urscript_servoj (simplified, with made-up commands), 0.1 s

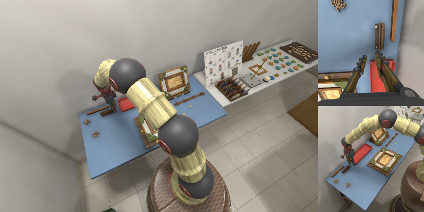R joints -12 30 30 73 -2 45 109, 688 140 82, 3 -1 -100, 100 -9 3, 30. Torso joints 268. Base. Camera 42 155 899, 50 -30 -81, -52 -86 0
servoj([-0.2160, 0.5321, 0.5224, 1.2690, -0.0268, 0.7852, 1.8948])
rq_move(197)
set_torso([0.268])
set_base([0.000, 0.000, 0.0000])

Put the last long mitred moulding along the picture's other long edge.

servoj([-0.2686, 0.6416, 0.4654, 1.1421, -0.0208, 0.8432, 1.9425])
set_base([0.000, 0.000, -0.0001])
